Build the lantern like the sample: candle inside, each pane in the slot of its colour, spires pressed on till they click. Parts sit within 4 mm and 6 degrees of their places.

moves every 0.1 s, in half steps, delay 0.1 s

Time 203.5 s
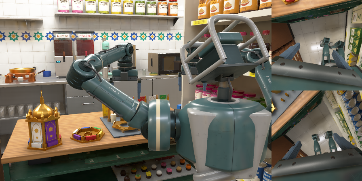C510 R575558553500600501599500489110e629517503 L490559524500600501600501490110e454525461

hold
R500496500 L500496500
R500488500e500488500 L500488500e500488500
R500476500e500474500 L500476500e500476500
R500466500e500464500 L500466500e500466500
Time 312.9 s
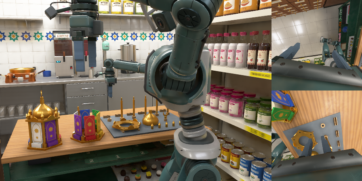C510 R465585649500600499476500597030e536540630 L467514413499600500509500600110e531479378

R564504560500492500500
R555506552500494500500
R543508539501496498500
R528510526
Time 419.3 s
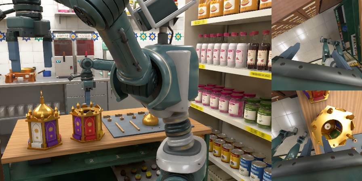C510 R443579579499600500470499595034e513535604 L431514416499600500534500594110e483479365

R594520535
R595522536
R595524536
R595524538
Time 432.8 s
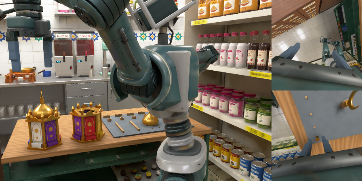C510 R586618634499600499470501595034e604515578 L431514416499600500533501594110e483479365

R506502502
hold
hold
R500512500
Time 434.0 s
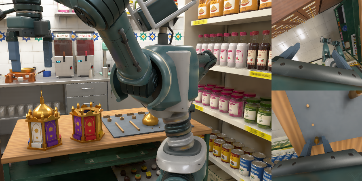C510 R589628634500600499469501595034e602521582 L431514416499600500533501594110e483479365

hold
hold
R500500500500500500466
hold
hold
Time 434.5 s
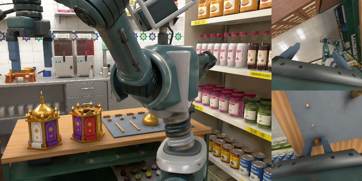C510 R589629634500600500469500595028e602522582 L431514416499600500533501594110e483479365

hold
hold
hold
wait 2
R498472499
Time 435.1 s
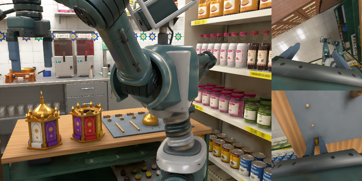C510 R589629635500600500469500595016e602522582 L431514416499600500533501594110e483479365

R493448497
R474446490
R452454481
R431460474500498500500
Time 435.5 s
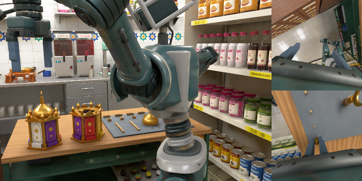C510 R583618632500600500469500595016e603514579 L431514415499600500533501594110e483479365

R416462468
R406464465
R403466463
R403468463499498502500e487488512
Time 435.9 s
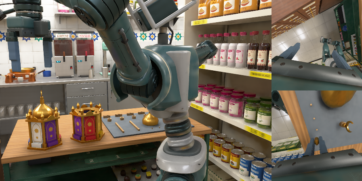C510 R566611626500600500468500595016e601508580 L431514415499600500533501594110e483479365

R403470463e488500514
R403472463500498500500e480504524
R401474462e475510531
R401474462499498502500
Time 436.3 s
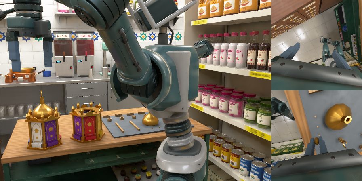C510 R542603616501600500467500594016e596507585 L431514416499600500533501594110e483479365

R401474462499498502500
R402476460
R401478462500498500500
R401478462
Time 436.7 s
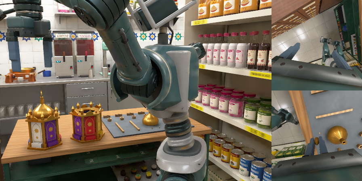C510 R522598609500600501466499594016e590510592 L431514416499600500534501594110e483479365

R401476462500498500500
R401476462
R401476462499498502500
R401478462
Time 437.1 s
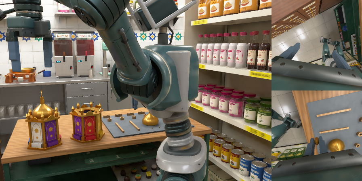C510 R497592599500600501464499593016e571522605 L431514416499600500534501594110e483479365

R401478462500498500500
R401478462
R399478462500498500500e395532516
R399478462
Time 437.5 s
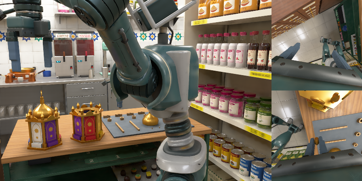C510 R475587591500600501463500593016e548531610 L431514416499600500534501594110e483479365

R401478462499498502500
R406482465
R416484468500498500500
R434490476
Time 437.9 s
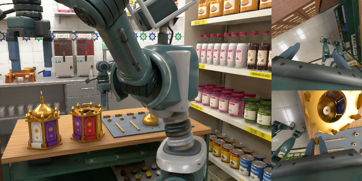C510 R457583584500600500462500593016e530534609 L431514416499600500533501594110e483479365

R454496481
R478500491
R494500498
hold
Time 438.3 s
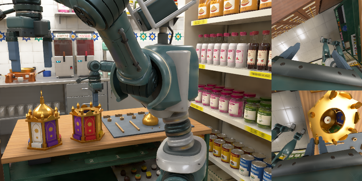C510 R448582580500600500462500592016e518536606 L431514416499600500534501594110e483479365

hold
R500510500
R502522501
R502524501
R500522500
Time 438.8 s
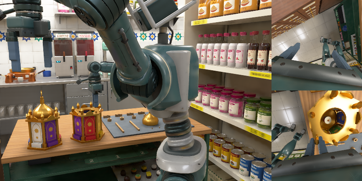C510 R448584580500600500462500592016e519537606 L431514416499600500533501594110e483479365

R500520500
R500520500
R500518500
R500516500
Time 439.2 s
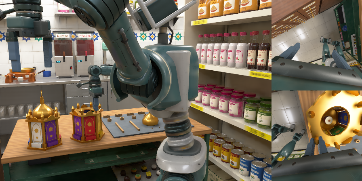C510 R448589580500600500462500592016e519538606 L431514416499600500533501594110e483479365

hold
R500502500
hold
hold
R500500500500500500510
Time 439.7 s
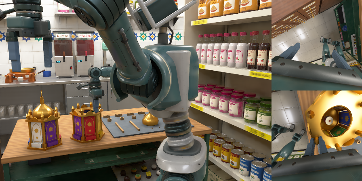C510 R448591580500600500462500592016e519539606 L431514416499600500533501594110e483479365

hold
hold
hold
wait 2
R500476500
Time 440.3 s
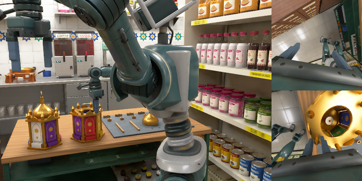C510 R448591580500600500462500592026e519539606 L431514416499600500533501594110e483479365

R500452500
R500448500
R501458498500500500474e497478503
R501478496
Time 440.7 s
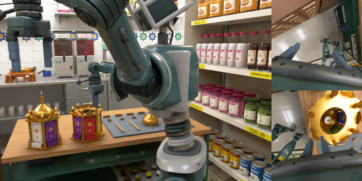C510 R448583580500600500462500592026e519537606 L431514415499600500533501594110e483479365

R502498494
R501506496
R501504498
hold
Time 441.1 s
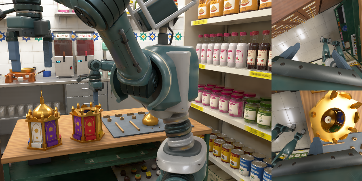C510 R449581579500600500462500592000e519535606 L431514416499600500533501594110e483480365

hold
R500504500
R500510500
R500514500
R500514500
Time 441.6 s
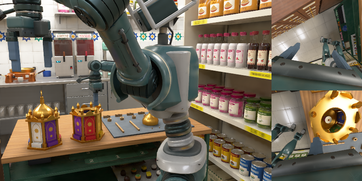C510 R449583579500600500462499592000e519536606 L431514416499600500533501594110e483480365

R501518498
R503524499
R506534500
R507542503
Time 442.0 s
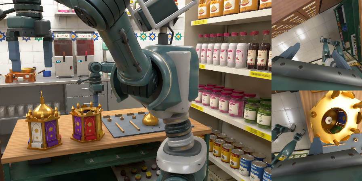C510 R449584579498600501462499592000e519536606 L431514415499600500534500594110e483479365

R506542502
hold
hold
hold
R504524501
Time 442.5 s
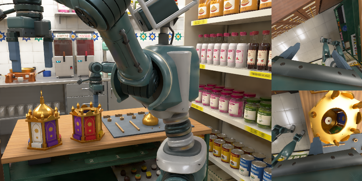C510 R448584579497600501462498592000e520536607 L432514415499600500534500594110e483480365

R502506501
R499486502
R502470505
R507474531
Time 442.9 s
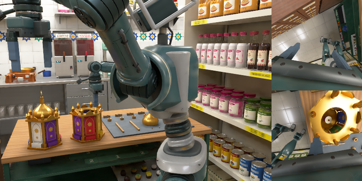C510 R449582580500600500462499592000e519536606 L431514416499600500533501594110e483480365

R511492563
R514504579
R513506574
R508510551
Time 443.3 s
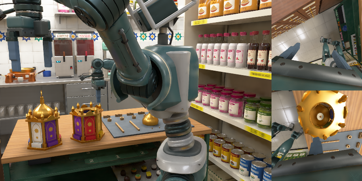C510 R451580593500600500462500592000e524534608 L431514416499600500534501594110e483480365

R504514527
R502516512
R501516503
R503518499
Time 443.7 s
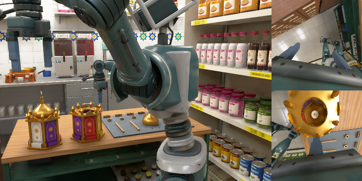C510 R452584599500600500462500592000e527535609 L431514416499600500533501594110e483480365

R503522499
R504534500
R504540500
R506542500
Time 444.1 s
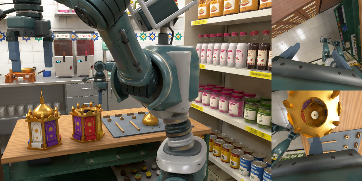C510 R452584598498600501462498592000e527535609 L431514415499600500534500594110e483479365

hold
hold
R504524501
R501506503e494492500
R499486502
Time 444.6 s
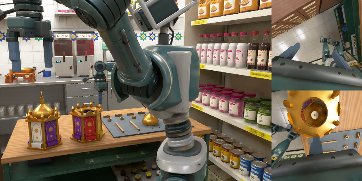C510 R452584598499600501462499592000e527535609 L431515415499600500533500594110e483480365

R495470502
R473474519
R451492541
R439504549
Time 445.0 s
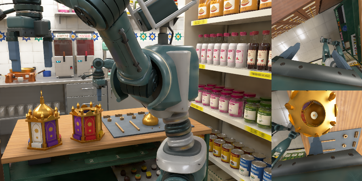C510 R450580600500600500462500592000e524533608 L431514415499600500534501594110e483479365

R442506548
R461508534
R480514518
R491516507
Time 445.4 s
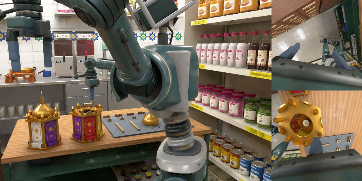C510 R438581610500600500462500592000e513534605 L431514416499600500533501594110e483479365

R497516503
R500518500
R503524499
R506534500
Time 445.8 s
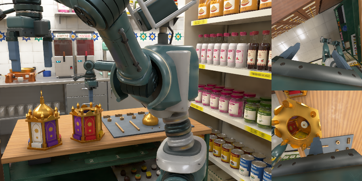C510 R437584611499600500462500592000e512535604 L431514415499600500534501594110e483479365

R506542500
R506542502
hold
hold
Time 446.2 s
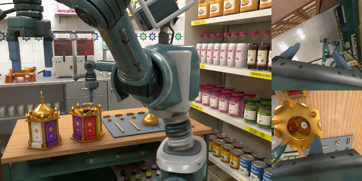C510 R437584611497600501462498592000e513535604 L432514415499600500533500594110e483479365

hold
R504524501
R502506501
R499486502
R494470498
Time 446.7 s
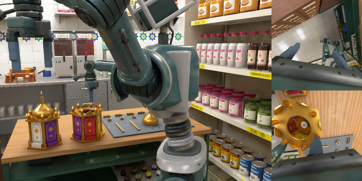C510 R437584611500600501462499592000e512535604 L431514416499600500533501594110e483479365

R469472485
R441492476e440490472
R426504475e429490461
R429506474
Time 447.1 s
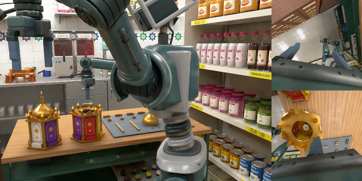C510 R430580608500600500462500592000e505533601 L431514415499600500533501594110e483479365

R452510481
R475514492
R490516498
R498516499
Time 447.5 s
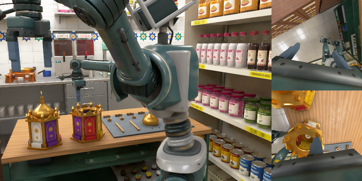C510 R419582604500600500462500592000e493533593 L431514416499600500533501594110e483479365

R502520501
R502524501
R504534501
R506542502
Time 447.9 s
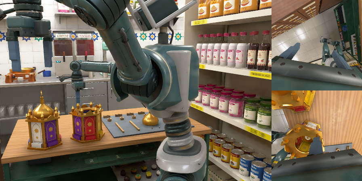C510 R419584604499600500462499592000e494534593 L431514415499600500534500594110e483479365

R507544503
hold
hold
hold
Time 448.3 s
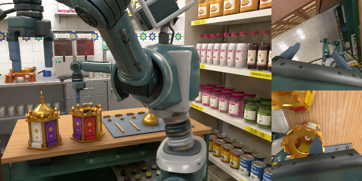C510 R419584604498600501462498592000e494534594 L432514415499600500534500594110e483479365

R503524503
R501504503
R499486502
R498470495
R494474465
